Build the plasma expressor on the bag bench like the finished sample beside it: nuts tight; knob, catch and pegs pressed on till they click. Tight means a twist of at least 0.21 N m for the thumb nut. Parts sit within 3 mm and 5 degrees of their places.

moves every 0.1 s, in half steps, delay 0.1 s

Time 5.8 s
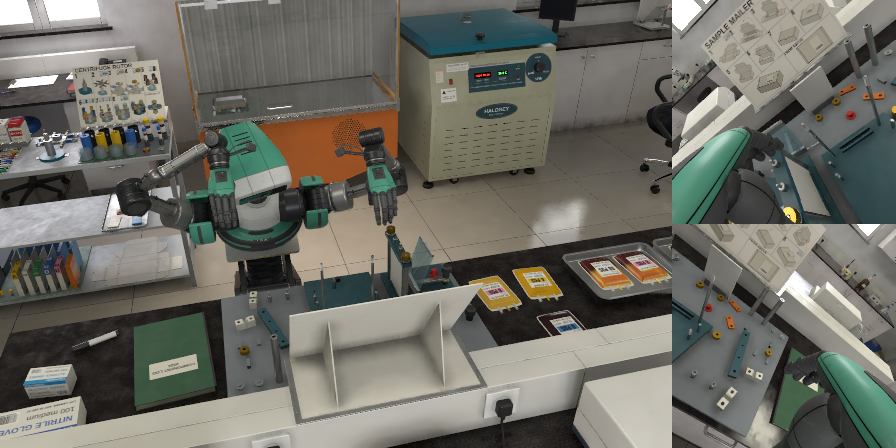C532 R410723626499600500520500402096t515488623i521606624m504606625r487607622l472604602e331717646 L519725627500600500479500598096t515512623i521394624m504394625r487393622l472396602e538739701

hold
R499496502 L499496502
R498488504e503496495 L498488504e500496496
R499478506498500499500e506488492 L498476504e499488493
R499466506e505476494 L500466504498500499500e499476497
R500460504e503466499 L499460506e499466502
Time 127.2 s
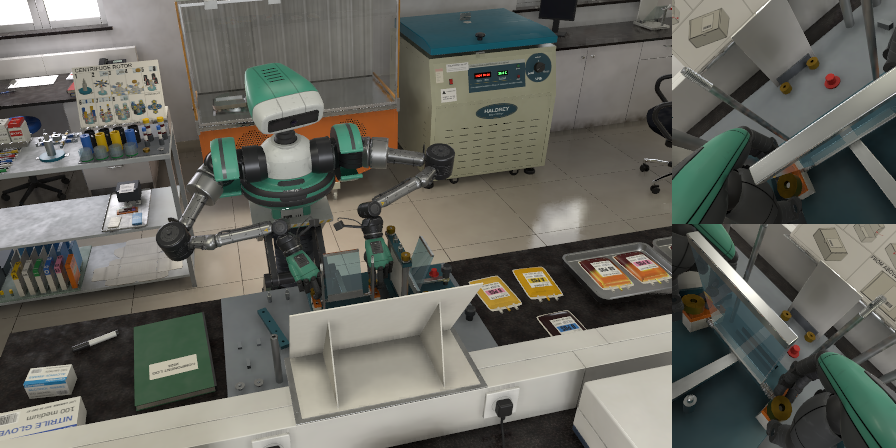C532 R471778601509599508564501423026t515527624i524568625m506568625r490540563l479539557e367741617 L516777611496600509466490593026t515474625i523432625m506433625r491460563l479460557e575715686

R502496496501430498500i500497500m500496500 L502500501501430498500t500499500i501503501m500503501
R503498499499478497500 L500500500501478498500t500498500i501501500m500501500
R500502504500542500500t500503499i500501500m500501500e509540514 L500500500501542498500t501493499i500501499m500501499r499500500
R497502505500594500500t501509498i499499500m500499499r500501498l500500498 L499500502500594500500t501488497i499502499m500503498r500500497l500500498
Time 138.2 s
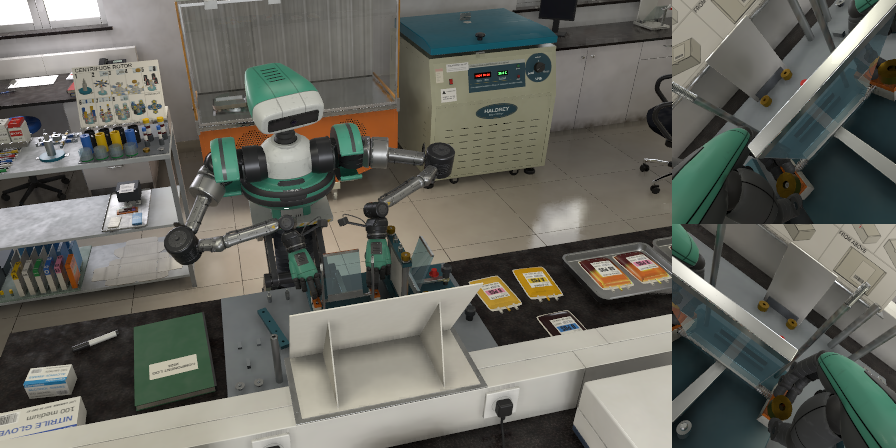C532 R471778601512599504528500404021t514530624i524566625m507566624r490540561l479540555e373746617 L516777611501599510506490599021t517471624i524435625m506435625r490460561l479460555e575716691

R501500498500428500500l500499501 L500500500500428500500t499501500m500498500r500500501e494504463
R500498496500396500500 L500500500500396500500i500499500
R499498497500388500500i500499500e443450502 L500498500499388497500
R502496496501400498500t499500500i500498501m500498501r500500504l500500503e467450494 L500500500499400497500t498497500i501502500m500502500r500500504l500500503
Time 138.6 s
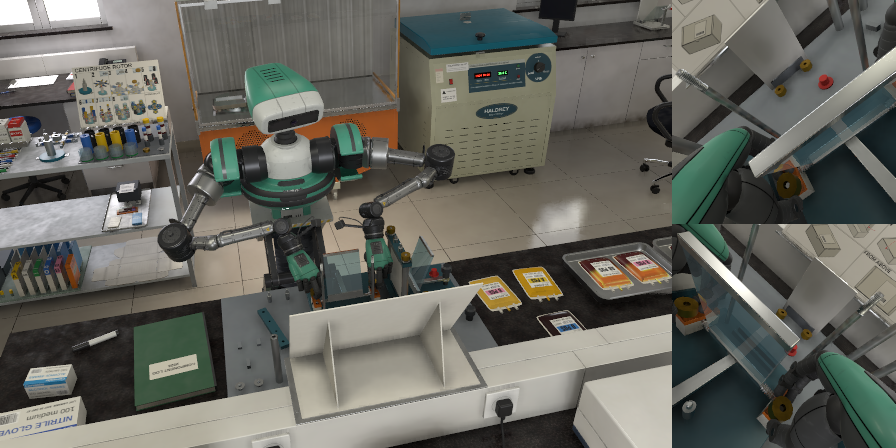C532 R471778601509599507559501419025t516528624i523567625m507567624r490540562l479539556e366741618 L516777611497600509472490595025t517474624i523434625m506433625r490460562l479461556e574716686

R502498496501438498500t500503499i500500501m500500501 L500500500499438497500t499495499i500501500m500501500
R500498500501490498500t500509498i500498499m500497499r500500501l500501500e496502503 L500500500500490500500t500490497i500503499m500503499r499499500l500499500
R498502504500550500500t501514497i499496498m500496498r500500497l501500497e508536511 L500500500502552501500t502485496i499504499m500505498r500500497l501500497
R498500504500596500500l501501497 L500500500502596501500m500506498r500500497l501500497
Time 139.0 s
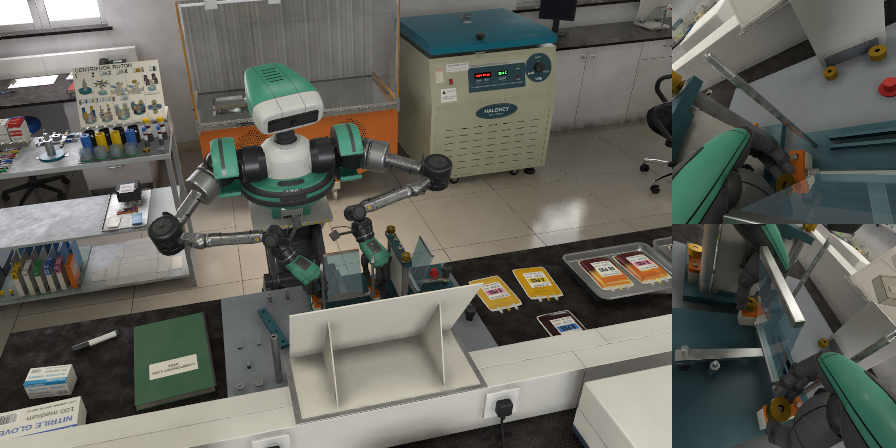C532 R471778600505599511588500452024t516528624i524566625m507566625r490540565l479539559e362735617 L516777611494600507434491574023t515472624i524435625m506434625r490460565l479461559e571719676

R499500502500618500500t501512497i499495499m499495498r500500497l501501498 L500498500500618500500i499505499r500500497l501500498
R502498501498616499500t501508498i500496499m499496499l500500499 L500498500497616501500t500491498i500504499m500504499
R501498498498578499500t500503500i500498500m500498500r500500501l500499500 L501498498497578501500t499497499i500502499m500501499r499500500
R501498498497530501500t500499500i500501500m501501500l500499501 L501498498499528502500t499501500i500500499m500499500r500500502l500500501
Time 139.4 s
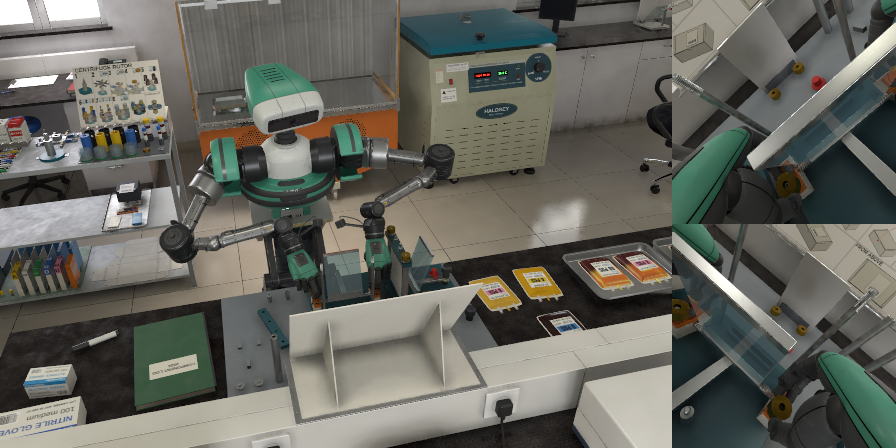C532 R471778601512599505537501407021t515530624i524566625m506567625r490540562l479540555e371745618 L516777611500599510497490599021t517471624i523435625m506434625r490460561l479461555e575716690

R499500497499464502500t501499500 L501500498500464500500t499501500i500499500
R499502497501416503500e437462503 L500500500500416500500e491506452
R499500497500390500500i500501500 L500500500500390500500
R499498497501384498500t501500500r500500503l500500502 L501498498500384500500t499500500i500498501m500499501r500500502l500500502
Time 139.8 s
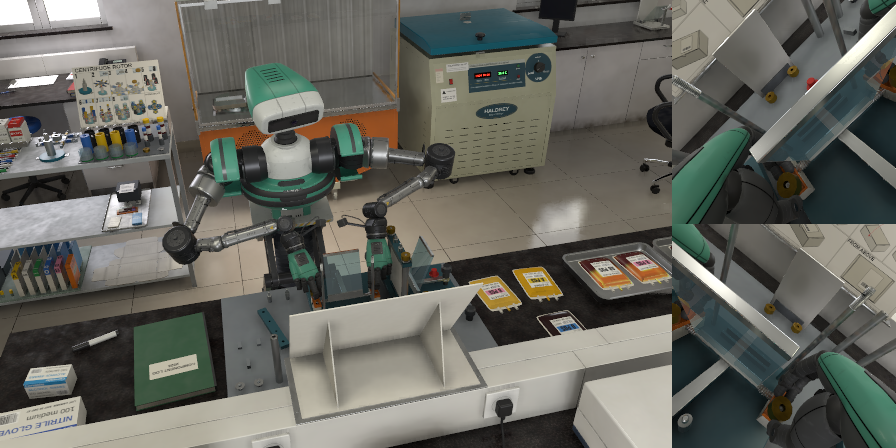C532 R471778601510599506548501412025t515527624i524567625m507568625r490540563l479539556e369744618 L516778611498600510485490598024t516473624i524433625m506433625r490460563l479461556e575716689

R502496496501410498500t500501500m499501500l500500503e471456494 L500500500501410498500i500500501r500500503l500500503
R502496496501452498500t501506499i500498500m499498500r500500501l500500502 L500500500499452497500t500494499i500501500m500502500r500500502l500500502
R500498500501514498500t501512497i499495499m499495499r500500498l500501498e500512504 L500500500501514498500t501488497i499505498m500505498r500499498l500500499
R498502504500572500500t501515496i499494499m500494498r500500497l501500497 L500500500500572500500t501485496i499506498m500506497r500500497l501500497
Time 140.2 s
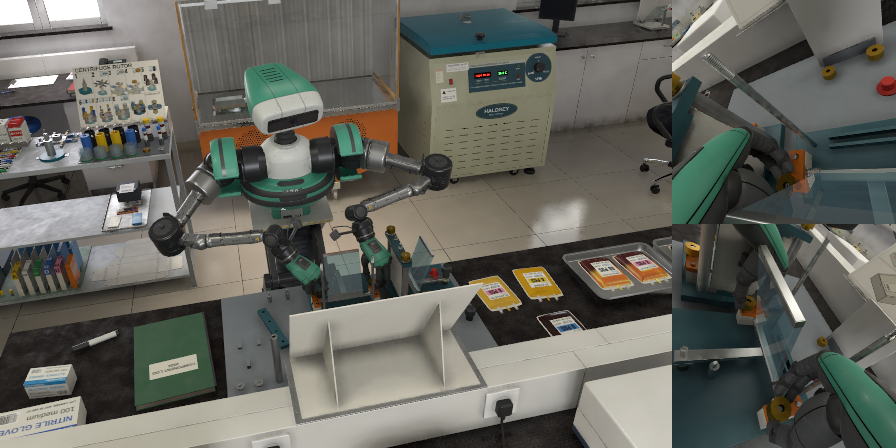C532 R471778600505599511589501454025t515527624i524567625m506568625r490540566l479539559e363735617 L516777610494600507432491573025t515473624i524433626m506433625r490460565l479461559e571719676

R500500504500610500500r500500497l501501497 L500498500500610500500m500505498r500500497
R501500503498622499500i499493499m500495499r500500497l501501498 L500498500500622500500r500500497l501499498
R502498501498604499500t501507498i500496499m500497499r500500499l500500499e573534490 L501498498499602502500t500493498i500502499m500503499r500500499l500500499e513478561
R500498500498560499500t501501500i500500499m500499500r500500501l500499501 L501498498497560501500t499500500i500501500m500501500r500500501l500500501
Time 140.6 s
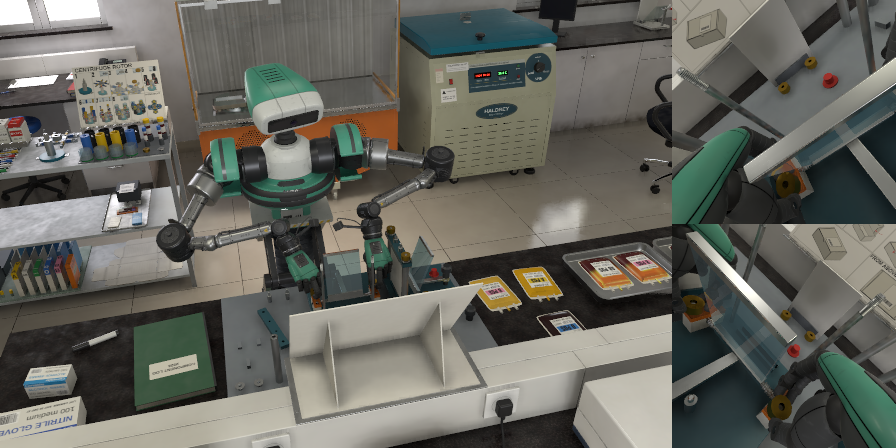C532 R471778601511599507547501412021t514530624i523566625m506566624r491540562l479540555e369744618 L516778611499599510486490598021t516470624i523435625m506434625r490460562l479460556e575717688

R501500498499502502500t501499500i500501500m500501500r500500502 L501498498497502501500t499501500i500499500m500499500
R501500498499442502500i500502500 L500500500500444500500t499501500
R499500497500404500500 L501500498500404500500
R499500497501388498500i499500500e434454506 L501498498500388500500
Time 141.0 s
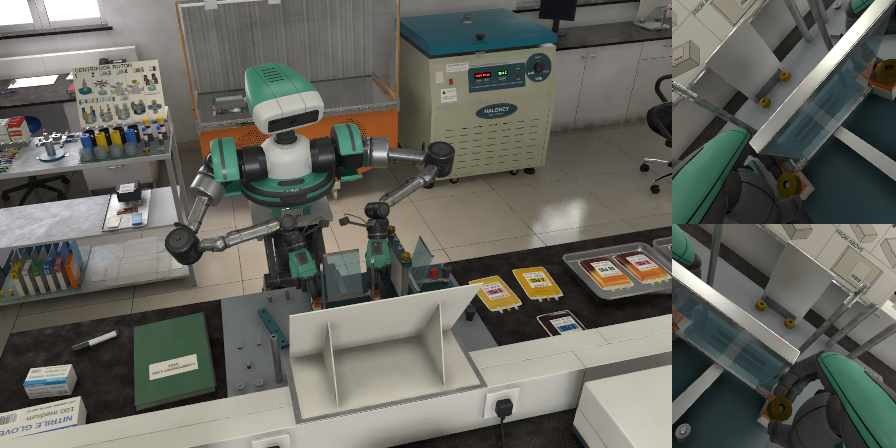C532 R471778601511599505538500408024t514528624i524567625m506567625r491540563l479539556e371744617 L516778611500600510495490599024t516473624i524433625m506434625r490460563l479460557e575716690

R502498496501392498500t500499500i500499500m500501500r499500503l500500503e458446494 L498498499500392500500t499500500i500498501m500501501r500500503l500501503e475516413
R502496496501426498500t500501500i500500501m500499500 L500498500501426498500t500497500i500499501m500500501
R501496498501472498500t501507499i500498500m500497500r500501501l500500501 L500500500501472498500t500492498i500502499m500502499r500500501l500500501
R499500502500534500500t501513497i499495499m500495499r500500497l500500498e505528512 L500500500500534500500t501486497i499506499m500505498r500500497l501500497
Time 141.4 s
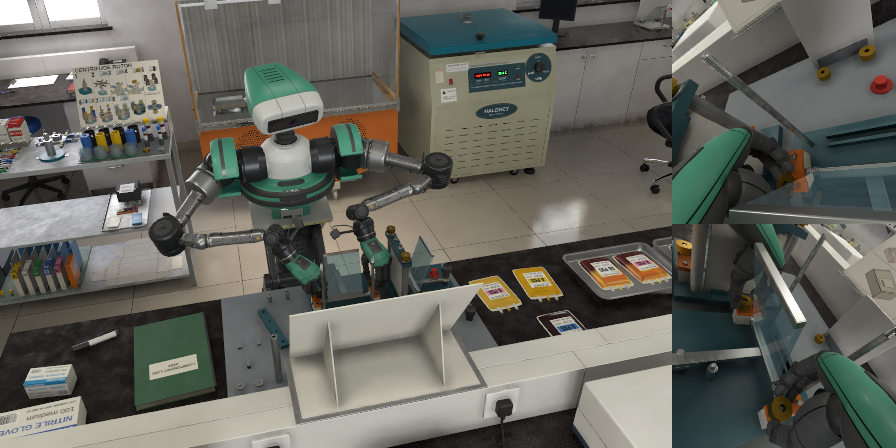C532 R471778600505599511588501452026t515527624i524567625m506568625r490540565l479539559e362736617 L516777611494600507434491575026t515474624i524432625m506434625r491460565l479461559e571719676

R499500502500586500500t501514496m500495498l501500497 L500500500500586500500t501485496i499505499m500505498
R501500503500616500500t501514496i499494498m500494498r500500497 L500498500500616500500i500504499m500505498r500500497l501500497
R501500503498622499500t502512497m500494498r500500498l501500498e573544490 L500500500500622500500t500488497i500504499
R502498501498592499500t501505499i500498499m500497499r500500499l500501500e566524485 L501498498497590501500t500495499i500502499m500502499
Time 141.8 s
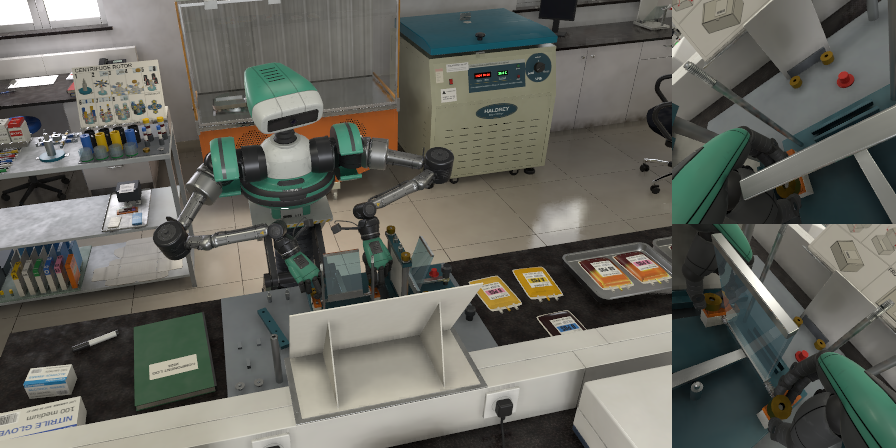C532 R470778601509599508559501419021t515530624i523566625m506566625r490540563l479539556e366742618 L516778611498599510472490595021t516471624i523434625m506434625r491460562l479461556e574717685

Rt500499500i500501500m500501500r500500501l499500501 L501498498496544503500t500501500i499500500m500500501r500500501l500500501
R501498498499482502500i500502500 L501498498499482502500t499502500i499499500m500499500
R499500497499428502500t501499500m500502500 L501500498500430500500m500499500
R499500497500396500500 L500500500500396500500e485514434
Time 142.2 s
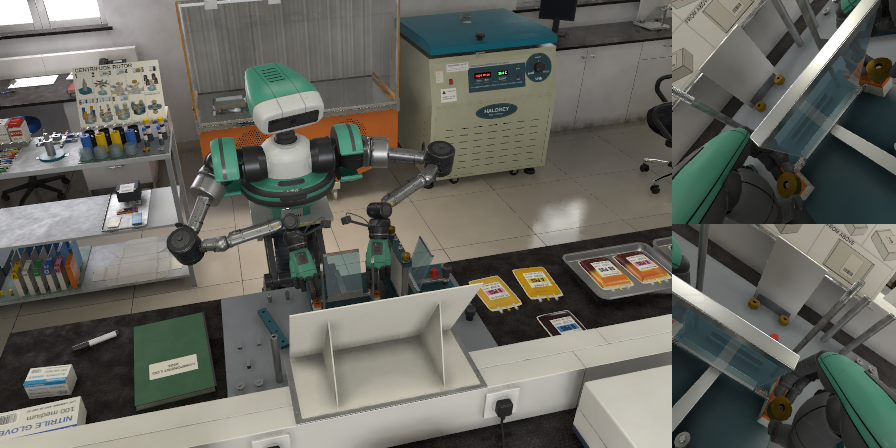C532 R471778601512599504529500404024t514528624i523567625m506567625r490540563l478539557e373745617 L516777611500600510505490599024t517473624i523433625m506434625r491460562l479461556e575715692

R499500497501388498500e442452504 L500500500500388500500m500499500
R502496496501400498500i500498500m500497500r500500503l501500503e465450493 L500498500499400497500i501502500m500502500r499500503l500500503
R502496496501438498500i500497500 L500500500501438498500t500497499i501500500m500501500
R501498498501488498500e496502503 L500500500501490498500t500491498i500502500m500503499r500500501l500500501
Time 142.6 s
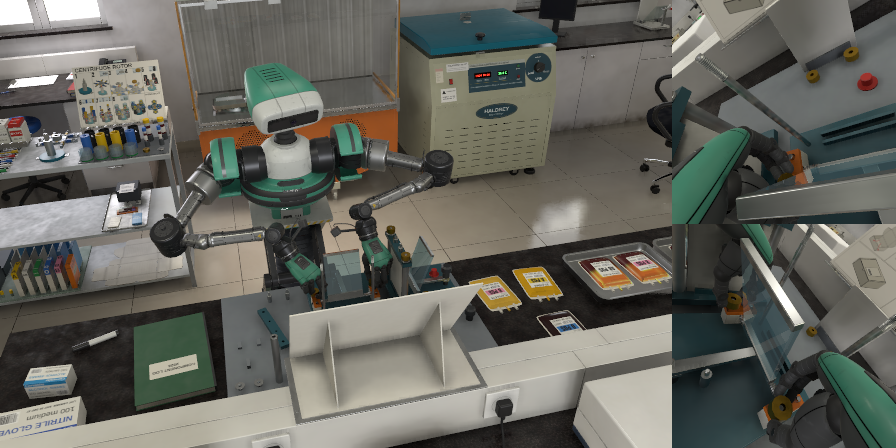C532 R471778601506599510584501445025t515528624i523568625m506567625r490540564l478539557e363736617 L516777611494600507440491579025t515474624i523433625m506433625r491460563l479461557e572718678

R498502504500550500500t500504499i500501500m500501500e508536511 L500500500500552500500t501486497i499504499m500505498r500500497l500500497
R497500505500596500500t501509498i500499500m500499499r500501498l500500498 L500498500500596500500l501500497
R500500504500620500500t501509498m500498499r500500497 L500498500500618500500t501487497i500504499m500506499r500500497
R502498501498616499500t501508498i499495499m500494498l501500497 L500498500500616500500t500488497r500500497l501499498
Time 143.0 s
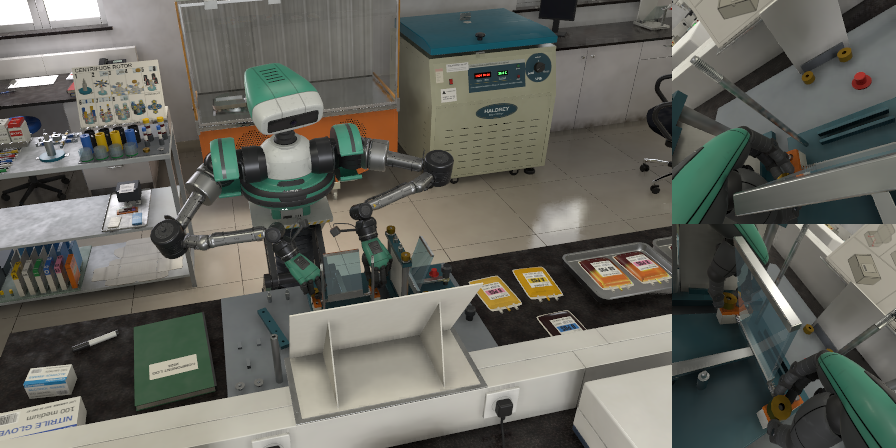C532 R470778601508599509570501429023t515529624i524567625m506567625r490540565l479539559e364740618 L516778611496600509458490590021t516471624i523435625m506434624r490460563l479461557e574718683

R500498500498578499500t501508498r500500497l501501497 L501498498497578501500t499488497i500505499m500506498l500500498
R500498500498536499500t502510497i499495498m500494498r500500497 Lr500500497l500500498
Rt503511497r500500497l500500498 Lr500499497l500500498
Rt502513497i499495499m500494498r500500497l500500498
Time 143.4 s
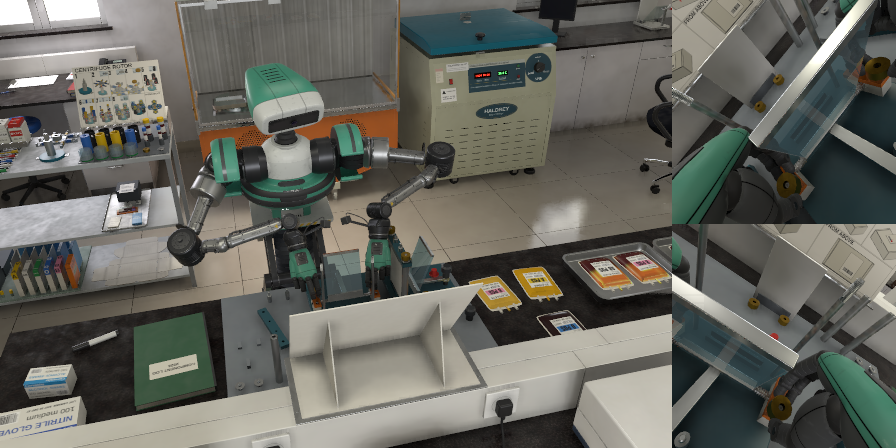C532 R471778601513599503523500403021t514530624i523566625m506565625r490540562l479540555e374747617 L516778611501600509511491599021t517471624i524435625m506435625r490460560l479461554e576716692

Rt502512497l500500498
R501498498i499494499r500501497l500501498 Lt498487496r500499498l500499499
Rt501509498i500496499m500495499r500500498 L501498498500502500500t498490497i499503499m500504498r500499499
Rt500503499i500499499m500498499r500500501l500500501 Lt499497500i500501500m500501500r499500500
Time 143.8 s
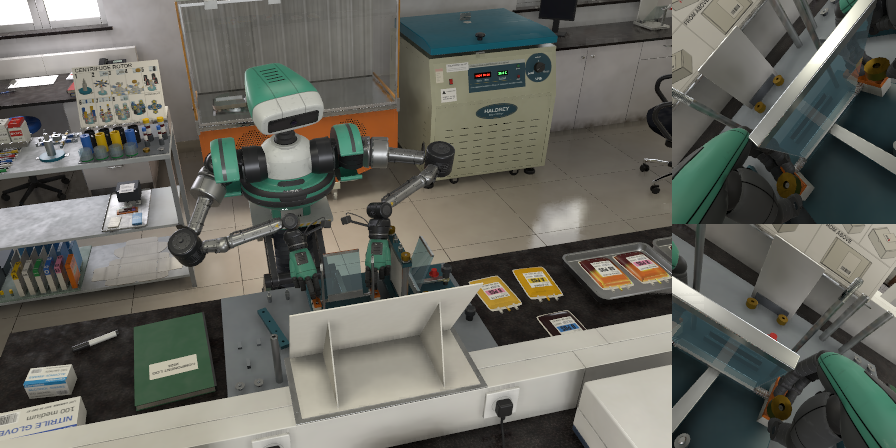C532 R471778601512599503522500402021t515530624i523566625m506565625r491540558l479540553e375747617 L516778611501600509511491599021t517471624i524435625m506435625r490459557l479460553e576716692

R501498498500494500500t500499500i500501500m500501500 L501498498500496500500t500501500i500499500m500499500r500501501l500501501
R501498498499456502500i500502500m500502500 L501500498500458500500t500501500i500499500m500499500e496500478
R501500498499414502500 L500500500500416500500t500501500i500498500m500498500
R499500497500388500500i500501500 L500500500500390500500
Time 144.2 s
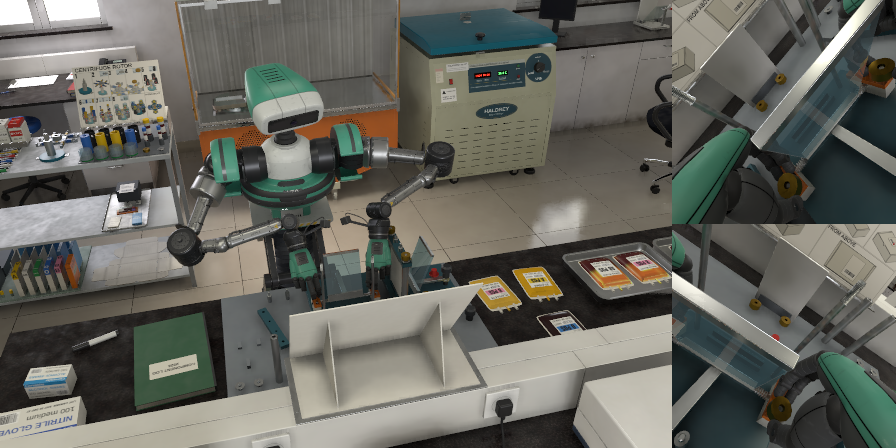C532 R471778601511599504532500405024t515527624i523566625m506566625r491540559l479540554e373746617 L516778611500600510502490600024t517473625i524434625m506434625r490459558l478461553e575716691

R499500497503384499500t499500500i500501500r500500502l500499502e448450500 L498500499500384500500t498499500m500499501r500500502l501500502e475520410
R500496496502412496500t500501500r499500507l500499506e471454491 L500500500501410498500t499497499r500500508l501500507
R502496496500454496500t500506499i500498500m500497499r499500505l500499504 L500498500501452498500t499492498i499503499m500503499r500500507l501500505
R501500503501514498500t501512497i500495499m500495498r500501500l501500500e501518507 L502500501501514498500t501487497i499505499m500506498r499499502l500499501
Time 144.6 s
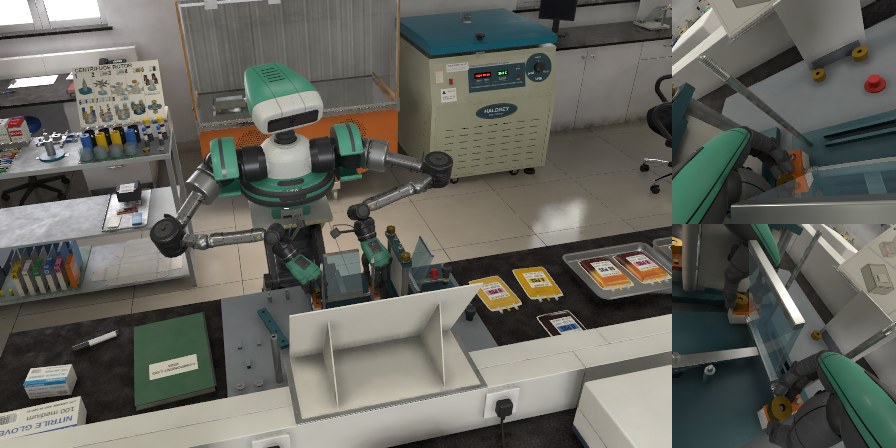C532 R471778600505599511586501449026t515527624i524568625m507567625r490540562l478539556e363737617 L516777610494600507436491577026t515473625i524433625m506432626r491460561l479461555e572719677

R500500504500570500500t501515496i499494499m499494498r500500497 L500498500500572500500t501485496i499506499m500506498r500500497l500500497
R500500504500608500500r500500497 L500498500500610500500m500505498l501500497
R501500503498622499500t503513497i499495499m500495499r500500497l501501498 L500500500499622502500m500505498r500500497l501499498
R502498501498604499500t502507498i500497499m500497499r500500499l500500499e575534490 L501498498497604501500t500493498i500503499m500503499r500499499l500499499
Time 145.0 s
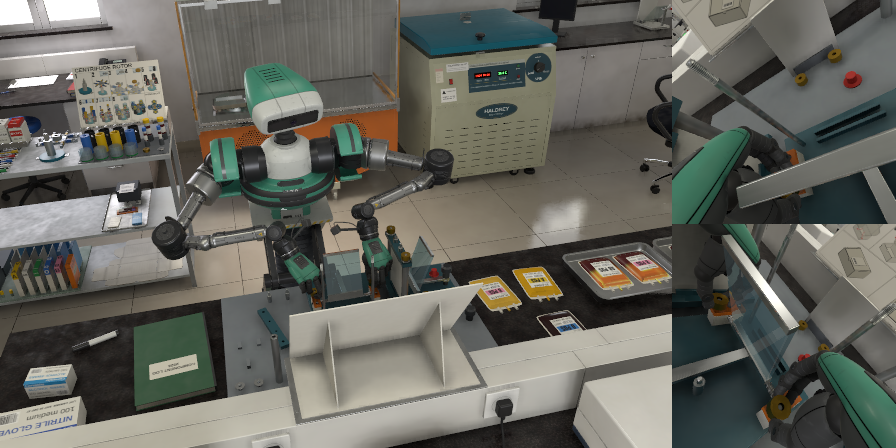C532 R470778601509599508564501424021t514530624i523566625m506565624r490540562l479539556e365741618 L516778611497599510466490593021t516471624i523435625m506434625r490460562l479461556e574717684

R502498501498562499500t501500500i500499500m501500500r500500501l500500501 L501498498497560501500t499500500i500501500m500501500r500500501l499500501
R503498499500502500500t500499500i500501500m500501500 L501498498497502501500t499501500i500499500m500499500
R501500498502442501500m500501500 L501500498500444500500t499501500m500498500
R501500498502404501500i500501500m500501500e433458503 L500500500500404500500e490510441
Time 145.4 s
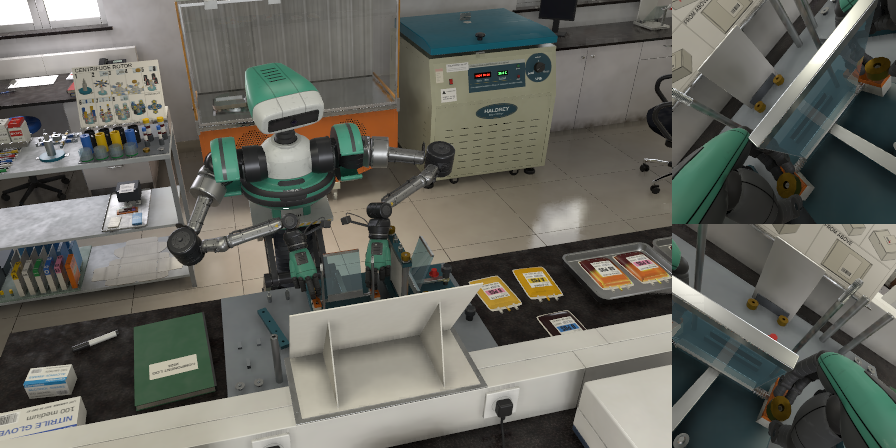C532 R471778601512599503526500403023t513528624i524566625m506566625r490540562l479539556e374746617 L516778611501600509508491599023t517472624i524435625m506434625r491460562l478460556e575715692

R499500497500390500500 L500500500500388500500
R501498498499392497500t502500500i500499500m500501500r500500504l500500503e459450497 L501498498500392500500i500499500m500501500r499500504l501501503
R502496496499426497500t502502500i500500501m500499500 L501498498501426498500t500497500m500501500
R501498498501472498500t502508498i500497499m500497499r500500501l500500501 L500498500501472498500t500491498i500502499m500503499r500500501l501500501
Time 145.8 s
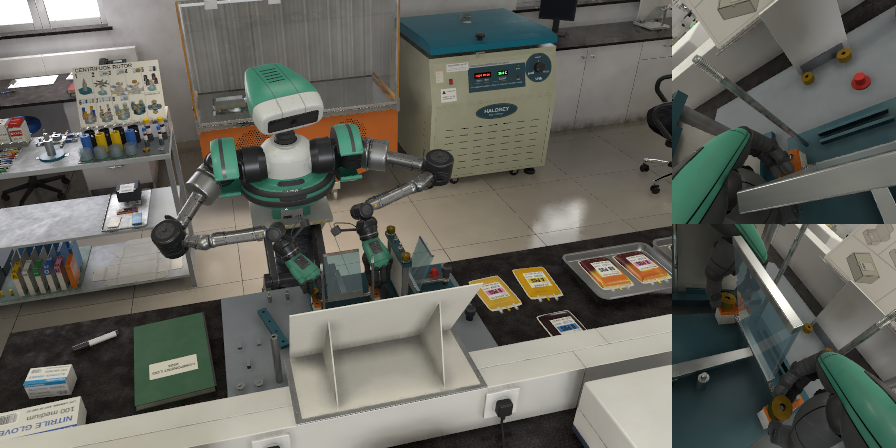C532 R471778601506599510582501442025t514528624i524567625m506567625r490540563l479539557e363738618 L516778611494600507443491582025t515473624i523433625m506433625r490460563l478461557e572718679

R499502502502534501500t501514497i499495499m500495499r500500497l501500497e507526508 L499500502501534498500t501486496i499506499m500505498r500500497l501499498
R498500504500586500500t501514496i499495498m500495498l501500497 L500500500500586500500t501485496
R501500503498616499500i499494499m500495499r500500497 L500500500500616500500m500505498r500500497l501500497
R502500501498622499500t502511497r500500498l500500498 L502500501500622500500t500489497m500505499l500500498
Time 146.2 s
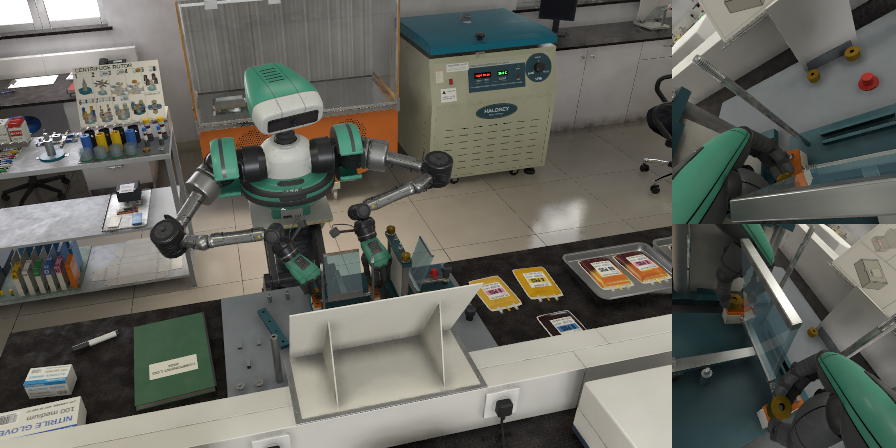C532 R470778601507599510574501433021t514530624i524566625m506566624r490540563l479539557e364740618 L516778611496600509453490588021t516471624i523435625m506434624r490460563l479460557e573718681

R502498501498590499500t501505499i500497499m500498499r500500499l500500499 L501498498497590501500t500495499i500502500m500502500l500500499
R500498500498546499500t501500500i500501500m500501500r500500501l500500501 L501500498497544501500t500501500i500500499m500499500r500500501l500500501
R501500498500482500500t501499500i500502500m500501500 L501500498499482502500t499501500i500499500
R500500496501428503500m500501500 L501500498502430501500e494504463
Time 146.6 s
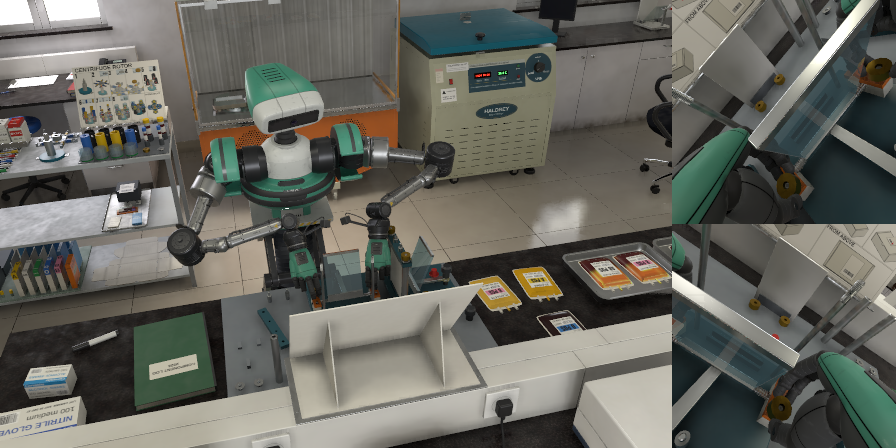C532 R471778601512599503523500403022t514529624i524566625m506566625r490540562l479539556e374747618 L516778611501600509511491599023t517472624i523435625m506435625r490460561l479460555e575715692

R499500497501394503500 L500500500500394500500l500500501
R499500497500382500500 L501498498499382497500
R502498496500400496500t500499500i500499500r500500503l500500503e463452492 L500500500498400499500t499500500i500502500m500502501r500500504l500500503e474518419
R502496496500442496500t500505499i500498500m500498500l500500502 L500498500500442500500t500495499i500501500m500501500r500500503
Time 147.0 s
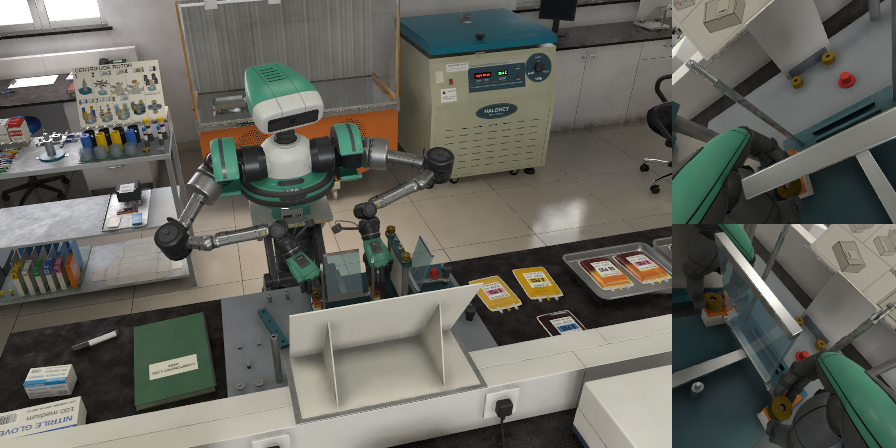C532 R471779601506599509575501434025t515528624i524567625m506567625r490540563l479539557e364740619 L516778611496600508452491587025t516473624i523433625m506433624r490460562l479461557e573718682

R500498500501500498500t501510498i499495499m500496499r500501499l500500499e498504504 L502500501501500498500t500489497i500503499m500503499r500499500l501500500
R498500504502560501500t501515496i499494498m500494498r500500497e514540512 L500500500503562499500t501485496i500505499m500505498r500500497l501500497
R498500504500602500500l501501497 L500500500500604500500r500500497
R501500503500622500500i499494499r500500497l501501498 L500500500499620502500r500500497l500500498
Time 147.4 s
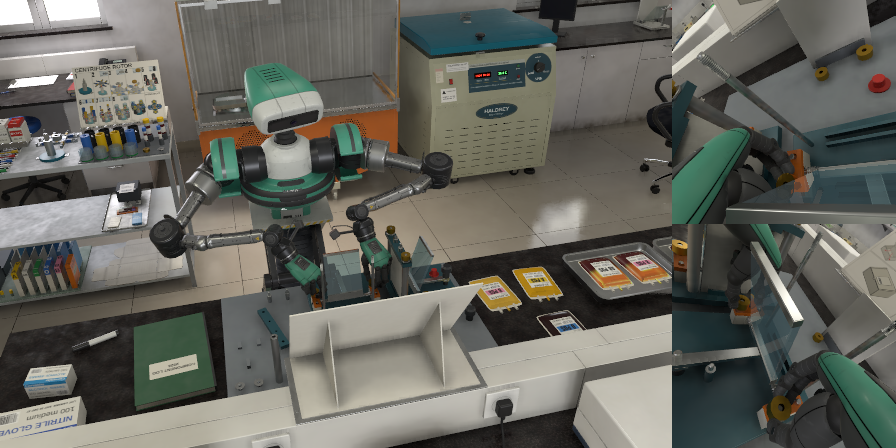C532 R470778601507599510580501441021t515529624i524566625m506566624r490540563l478539557e363740619 L516778611495600508445491583022t515471624i523435625m506434624r490460564l479461558e572718679

R502498501498612499500t501508498i499496499m500496499r500500499e576532488 L500498500499610502500t500492498i499503499m500503499r500500499
R500498500498570499500t500502500i500499500m500499500r500500501l500499501 L501498498497568501500t500499500i500501500m500501500r500500501l500500501
R501498498497516501500t501499500i500501500m500501500l500499501 L501498498497516501500t500501500i500499500m500499500
R499500497499452502500i500502500l500499501 L500500500500454500500t499501500
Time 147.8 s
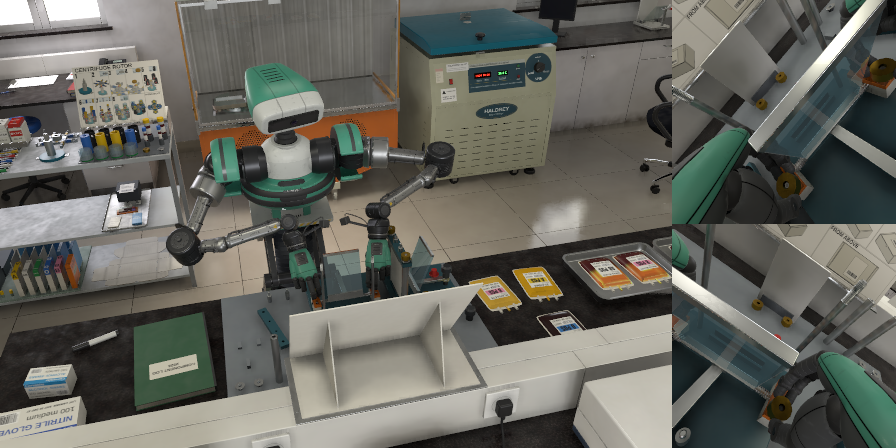C532 R471778601513599503524500403022t514529624i523565625m506566625r491540562l479540556e374747618 L516778611501600510510490599022t516472624i524435625m506434625r490460562l479461556e575715692

R499500497501408503500t501500500l500500501 L500500500500410500500
R499500497502388501500e433450503 L501500498500388500500e482514421
R501498498501386498500t500499501m500500501r500500503l500500503 L501498498500386500500t499500500i500499500r500500503l500500503
R502496496500420496500t500501500e474458493 L501498498501418498500t500498500i499500500
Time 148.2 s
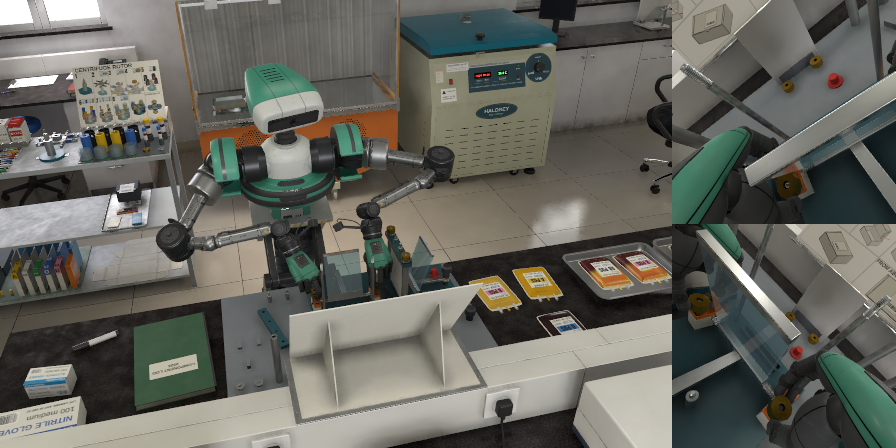C532 R471779601508599509567501426025t515528624i523567625m506567624r490540563l479539557e365741618 L516778611496600509462490592025t515473624i524434625m506433625r490460563l479461557e574717684

Rt501507499i500498500m500498500r500500501l500500501 L499500502t501492499i499503500m500502500r500500501l500500501
R499500502500528500500t501513496i499495499m500495498r500500497l501500497e503520506 L499500502501528498500t501487497i499506499m500505499r500500497l500500497
R498502504502580501500t501515496i499494499m500494498l501500497 L499500502500582500500t502485496i500506498m500505498l501500497
R500500504500614500500t501514496i499494499m500494498r500500497 L500500500500614500500i500507498m500506498r500500497
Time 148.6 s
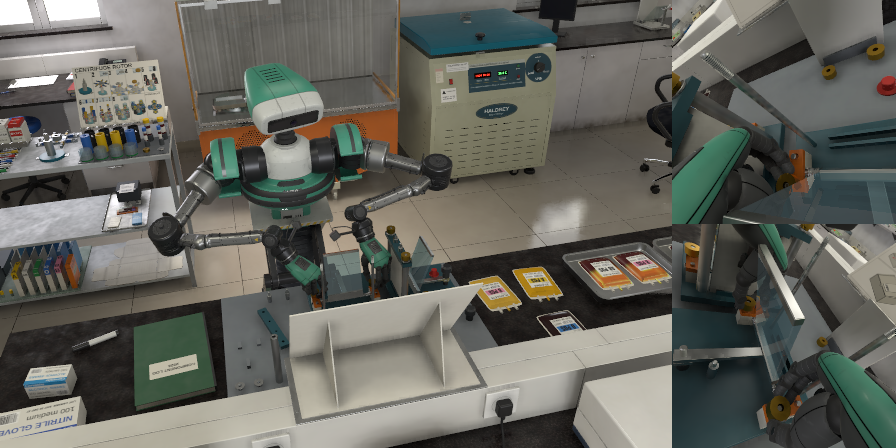C532 R470778600506599510585500448022t515529624i523566625m506566625r491540564l479539558e362737618 L516778611495600508437491577022t515472624i523435625m506434625r490460564l479461558e572719677

R501498503498622499500t502512497l500500498 L500500500499622502500t501487497l501500498
R502498501498596499500t501506499i500497499m500497499l500500499e571530489 L501498498499594502500t500494499i499503500m500503500l500500499
R502498501498550499500t501500500i500501500m500501500r500500501l500500501 L501498498497548501500t499500500i499500500m500499500r500500501l499500501
R501500498499488502500t501499500i500502500 L501500498499488502500t499501500i499499500
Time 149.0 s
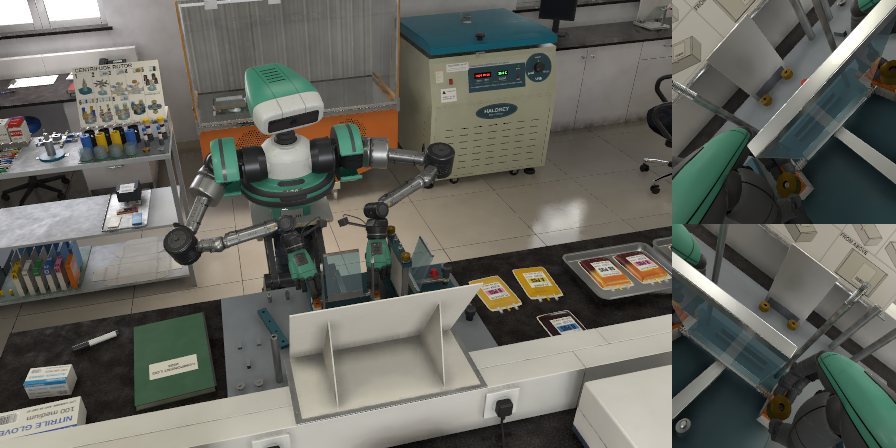C532 R471778601512599504529500404021t513529624i523566625m507566625r491540561l479539555e373746618 L516778611501599510506490599021t516471624i524435625m506435624r491460561l479461555e575716691

R501500498501432503500m500501500 L500500500500432500500t498501500i500498500m500498500l500500501e495504466
R499500497502398501500 L500500500500398500500i500499500
R499498497501388498500e440452503 L501500498498388499500m500499500
R502498496499398497500t501500500i500498500r499500503l500500503e463450494 L500500500500398500500t500499500i500503500m500502501r499500503l500500503
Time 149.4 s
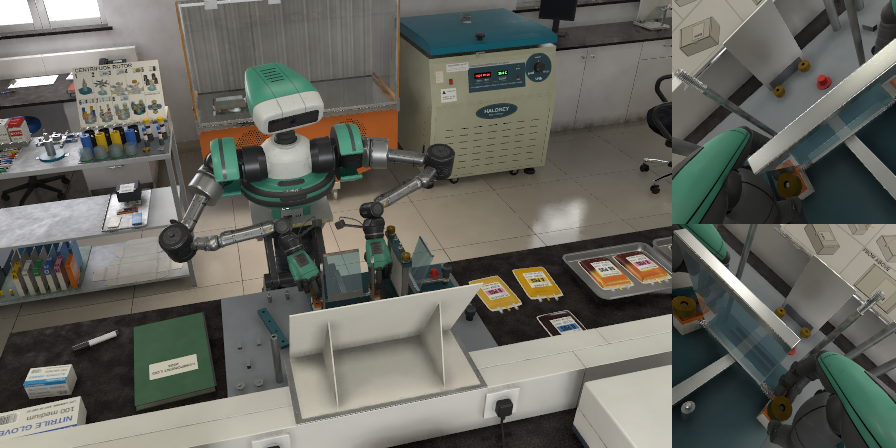C532 R471779601509599508558501419025t514528624i523568625m507567625r491540563l479539557e367742618 L516778611497600509473490596025t515474625i523433625m506433625r491460563l478461557e574716686

R504496497499436497500t501503500i500499500m500499500 L500498500501434498500t501495499i500502500m500501500
R501498498501484498500t501509498i500497499m500496499r500501501l500500501 L500498500501482498500t501489497i500504499m500503499r500499500l501500500
R498500504503546499500t501515496i500495498m499494498r500500497l501500497e507532513 L500500500501544498500t502484496i499505498m500505498r500500497l501500497
R498500504500592500500r500500497l501500497 L500500500500592500500i499505498m500505498r500500497
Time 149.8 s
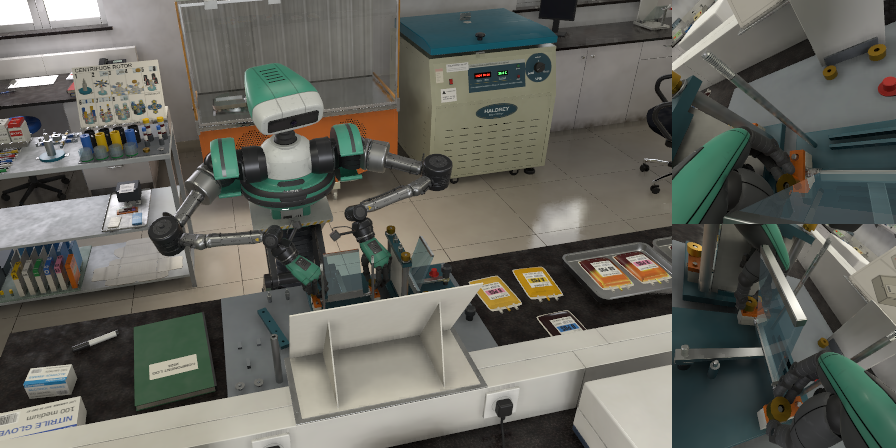C532 R471778600506599511588500453023t515528624i523566625m507566625r490540565l479539559e362736617 L516778610494600507433491574023t514473624i524435625m506434625r490460565l478461559e571719676

R501500503500618500500i499494499m500495498r500500497 L500498500500618500500r500500497l501500497
R502498501498618499500m500494498r500500497l500500498 L500498500499618502500t500486496r500500497
R500498500498582499500l500500498 L501498498499582502500i499507498l500499498
R500498500497538501500t503513497r500500497l500501498 L499498497497538501500r500499497l500500498
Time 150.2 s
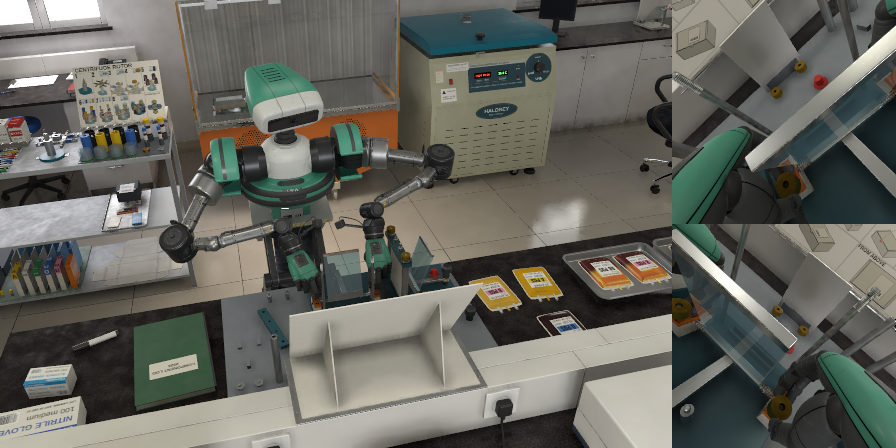C532 R471779601512599506538501408021t514530624i524566625m506565624r490540561l479539556e371745618 L516778611500599510495490599021t516471624i523434625m506435625r490460561l479461555e575716690

Rr500501497l501501498 L499498497
Lr500499498l500499498
Rr500501498l500501498
Lt498486496i500506499r500499498
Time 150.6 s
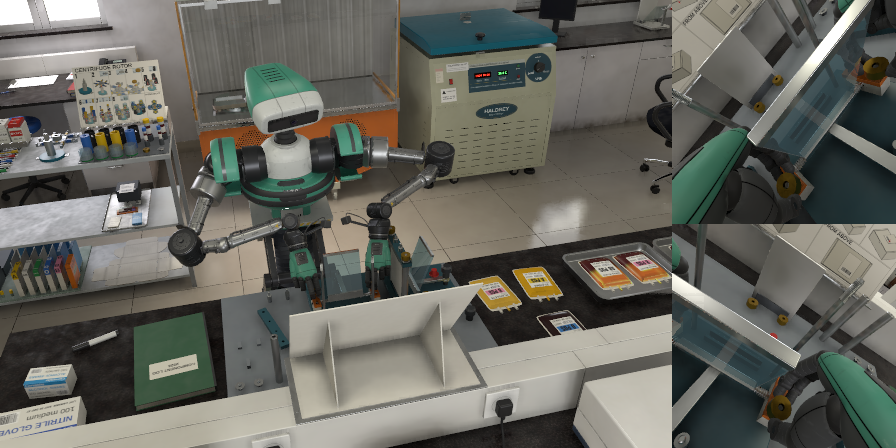C532 R471778601512599503523500403021t515530624i524566625m506565624r490541558l479540553e375747618 L516778611501600509512491599021t516471624i523435625m506435624r490459558l479460553e575715692

Rt502510497i499496499m500496499 Lt498489497i500505499m500503499l500500499
Rt501504499i500498500m500499500 Lt499496499i500502500m500501500r499500500
R501498498500496500500t500499500i500501500m500501500r500500501l501499501 L499498497500498500500t501500500i499499500m500499500r500501501l500500501
R501500498500462500500t500499500i500501500 L501500498502462501500t501501500i499498500m500499500
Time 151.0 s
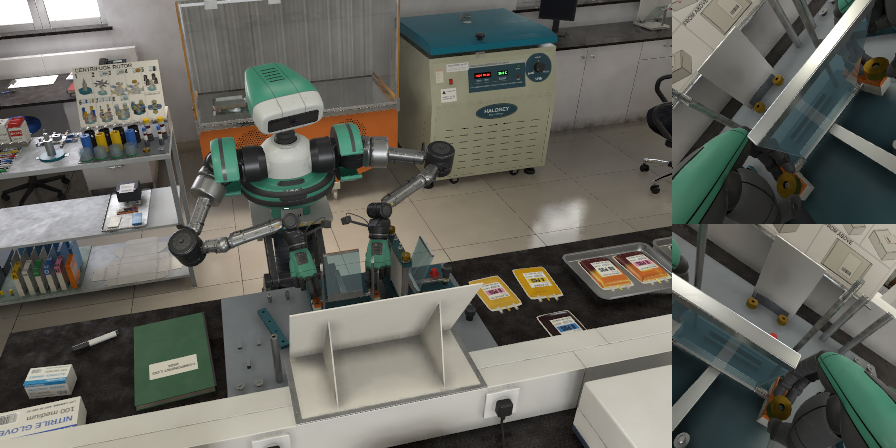C532 R471778601512599502523500403021t515529624i524566625m506565625r490541557l479541552e375747618 L516778611501600509512491599022t516472624i524435625m506435625r490458557l478459552e576715692

R501500498502418501500t500499500i500502500m500502500 L500500500502418501500t500501500m500499500e493504453
R499500497502390501500 L500500500500390500500m500499500
R499500497501380498500t500501500i500501500r500499502l500500502e445448498 L498498499499382497500t499499500i501499500m500499501r500500502l501501502
R502498496500408496500t500503500r499499508l500499507e468452492 L500498500499406497500r500500508l501502507
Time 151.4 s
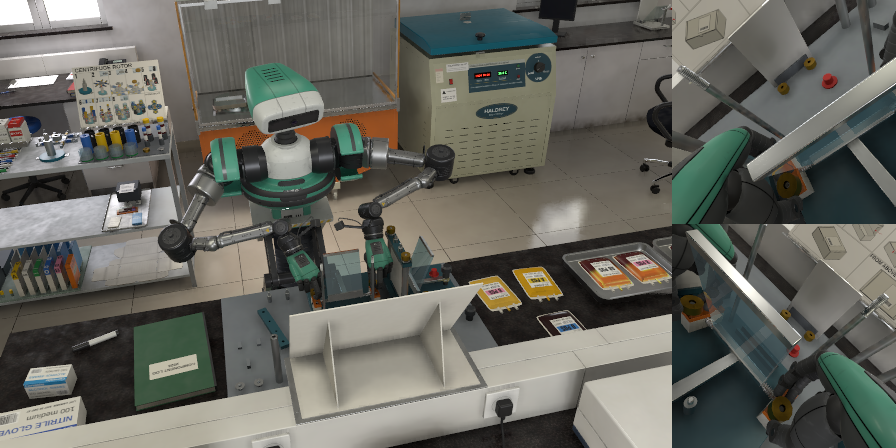C532 R471779601508599508563501422025t515527624i524568625m506567625r491541558l479540553e366742618 L516778611496600509467490594025t516474624i523433625m506434625r490459558l478459553e574716685

R502496496500452496500t501508498i500497499m500497499r499500506l500499505 L500500500501450498500t500492499i500502500m500502500r500500507l501501506
R500498500501514498500t501513497i499494499m500495499r500501501l500500501e501516507 L502500501501514498500t501487497i499505499m500506498r499499502l500500501
R500500504502570501500t501516495i499493498m500494498r500500497l501500497 L502500501500572500500t501485496i499507499m500507498r500500497l500500497
R500500504500608500500r500500497 L502500501500610500500m500506498r500500497l501500497
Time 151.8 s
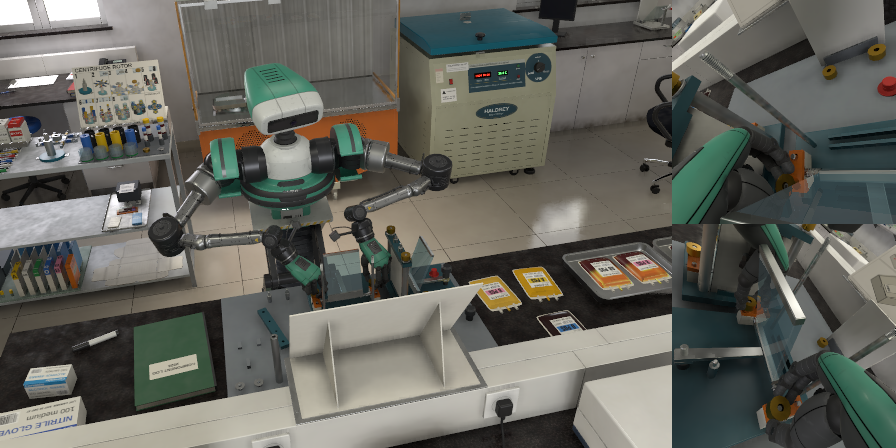C532 R471778600506599510586500450023t516528624i524566625m506565624r490540564l479539558e362737618 L516778610495600507436491576022t515472624i523435625m506434625r490459564l479461558e571719676

R501500503500622500500t502514496m500495498r500500497l501501498 L500500500500622500500t500486496m500507498r500500497l501499498
R502498501498604499500t501507498i500497499m500497499r500501499l500500499e573534490 L500498500499602502500t499492498i500503499m500504499r500499499l500499499
R500498500498562499500t500501500i500499500m500499500r500500501l500500501 L501498498499560502500t499500500i500501500m500501500r500500501l499500501
R501498498497502501500t501499500i500501500m500501500 L501500498499502502500t500501500i500499500m500499500
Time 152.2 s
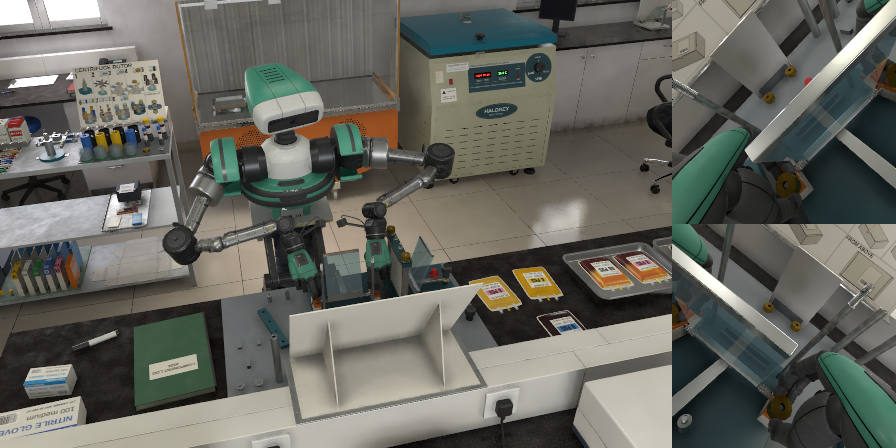C532 R471779601512599504531500405021t514530624i524565624m506566624r490540560l479540555e372746618 L516778611501599510503490599021t517471624i524435625m506434625r490459561l479460555e575716691

R501500498500442500500t501499500i500502500m500502500 L500500500500442500500t499502500i499498500m500498500
R501500498502402501500 L500500500500404500500e488508442
R499500497502388501500 L501500498498388499500
R500498496500392500500t501502500i500501501m500499501r500500504l500500503e458446494 L501498498499392497500t499497500i501499500m500503500r500500504l501501503
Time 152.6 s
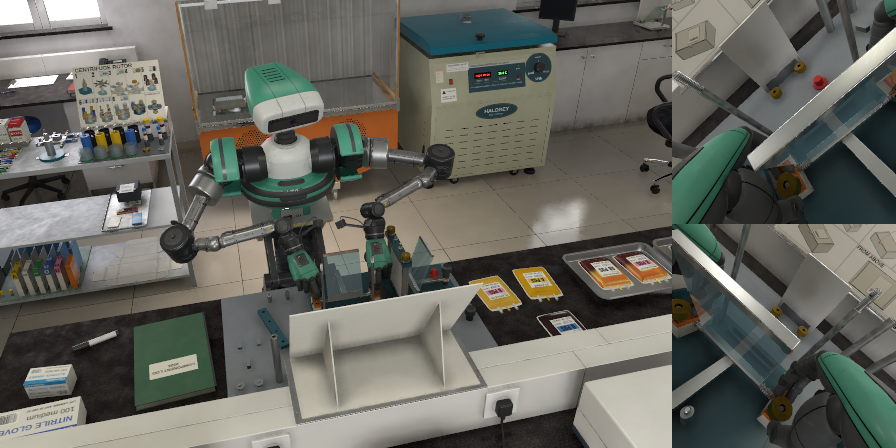C532 R471779601510599507555500416025t514527624i524567624m506567624r490540562l479539556e367743618 L516778611497599510477490597025t516473624i523433625m506433625r490459562l478460556e575716687

R502496496499428497500i500498501m500497501 L500498500499426497500t499495499i501501500m500502499
R501496498500472496500t501500500 L500500500501472498500t500489497i500504499m500504498r500500501l501500500
R500500504503534499500t500504499i500500499m500500499e504528509 L500500500500534500500t502484496i499507499m500506498r500500497l501500497
R498502504502584501500t501509498i499499499m500499499r500500498l500500499 L500500500502586501500t502485496i499505499
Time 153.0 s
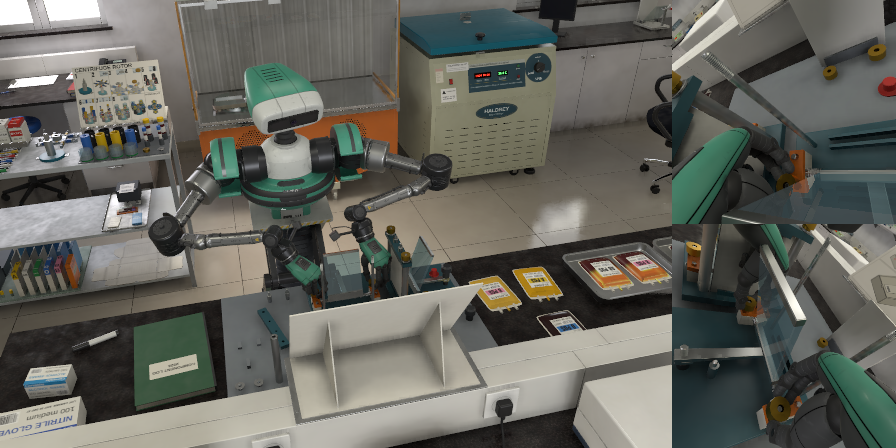C532 R471778600506599510589500453024t515527625i524566625m506565626r490540566l479539559e362736617 L516778611494600507432491573023t514472624i524434625m506434625r490460565l479461559e571719675

R500502504500616500500t501511497i499497499m500497498r500500497l501500497 L500500500500616500500r500500497l501500497
R501498503498622499500r500500498l501500498 L500498500500622500500t500488497
R502498501498592499500t501503500i500499500m500498500r500500501l501500500e569526489 L500498500499592502500t500495499i500502500m500502499l500500499
Rt501498501i500501500m500501501l500500502 Lt499501500i500501500m500500499r500500501l500500501
